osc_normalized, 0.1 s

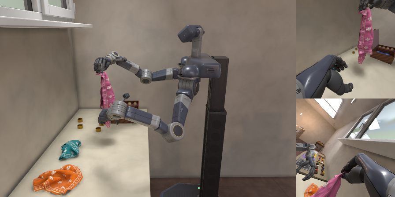R 611 138 1291, 10 71 -70, 10 69 72, 0, tips 13 40 125, 22 50 125, 6 51 126, -13 47 122, -28 49 109. L 497 352 1062, -6 -62 -78, -93 33 -19, 50, tips 15 -14 124, 21 -79 125, 4 -79 125, -12 -80 121, -28 -82 109. Base. Camera 164 1476 1542, 11 -95 -29, -99 -12 0

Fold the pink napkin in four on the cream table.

[0.009, -0.004, 0.000, -0.002, -0.005, 0.062, 1.00, 0.000, 0.000, 0.000, 0.000, 0.000, 0.000, 0.000, 0.000, 0.000, 0.000, 0.000, 0.000, 0.000, 0.000, 0.000, 0.015, -0.014, 0.005, -0.009, 0.010, 0.013, -0.05, 0.000, 0.000, 0.000, 0.000, 0.000, 0.000, 0.000, 0.000, 0.000, 0.000, 0.000, 0.000, 0.000, 0.000, 0.000, 0.000, 0.000, 0.000]
